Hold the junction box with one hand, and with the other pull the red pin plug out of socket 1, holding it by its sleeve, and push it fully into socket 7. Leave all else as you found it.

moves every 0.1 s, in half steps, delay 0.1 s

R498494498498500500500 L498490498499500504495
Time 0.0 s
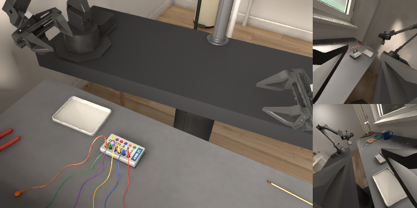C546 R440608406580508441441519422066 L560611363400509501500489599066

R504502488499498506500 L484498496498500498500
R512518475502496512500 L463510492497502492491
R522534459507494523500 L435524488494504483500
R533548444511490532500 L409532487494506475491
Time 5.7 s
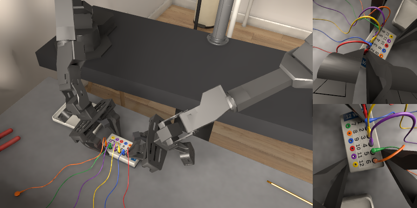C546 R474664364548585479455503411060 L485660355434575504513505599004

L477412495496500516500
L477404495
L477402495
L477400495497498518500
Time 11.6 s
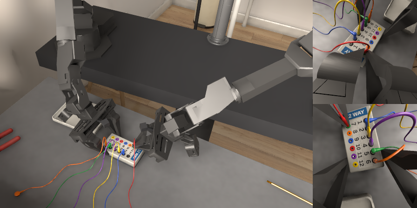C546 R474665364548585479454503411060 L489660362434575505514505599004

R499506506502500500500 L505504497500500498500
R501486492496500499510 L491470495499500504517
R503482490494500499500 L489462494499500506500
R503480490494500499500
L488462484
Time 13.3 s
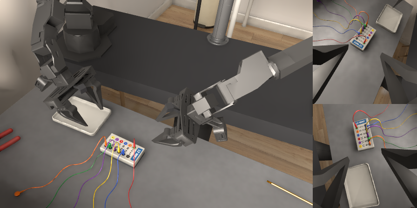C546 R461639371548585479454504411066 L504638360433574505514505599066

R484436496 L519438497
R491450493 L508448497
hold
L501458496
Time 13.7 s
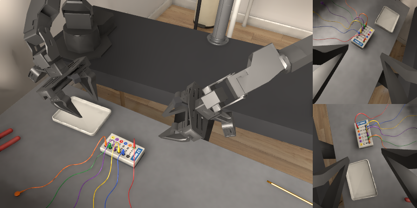C546 R459635372548585479454503411066 L507635360433574506514505599066

hold
hold
hold
hold
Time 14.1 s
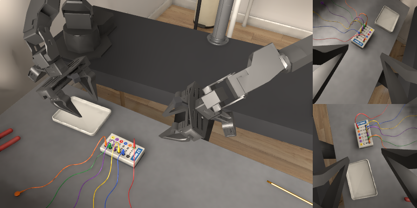C546 R459635372548585479454503411066 L507635360433574506514505599066

hold
hold
hold
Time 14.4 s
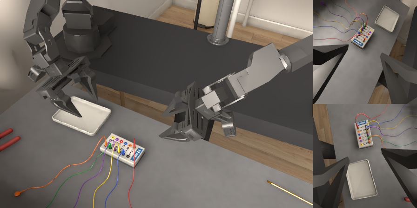C546 R459635372548585479454503411066 L507635360433574506514505599066

R498468490
done
